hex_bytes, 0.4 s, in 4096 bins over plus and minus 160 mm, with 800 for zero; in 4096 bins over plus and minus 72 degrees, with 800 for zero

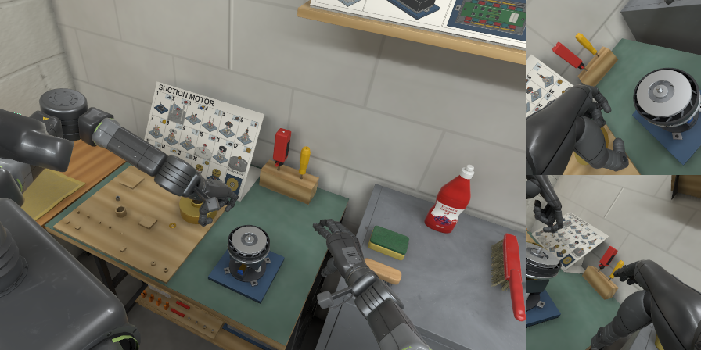R 195 716 578, -23 76 61, -16 -64 75, 96, tips 15 -12 123, 21 106 124, 4 106 125, -13 107 122, -28 104 102. L -69 713 668, 0 100 1, -70 1 -72, 29, tips 17 -16 108, 16 -77 110, 6 -44 74, -10 -40 66, -22 -39 59. Base. Camera 868, 4 64 77, 100 -7 0

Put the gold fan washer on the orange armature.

80380380280080080000080080080080080080080080080080080080080080080035F8C394E7F6802525C7A7F87EE7FC8048137FB80080D801800800800800800800800800800
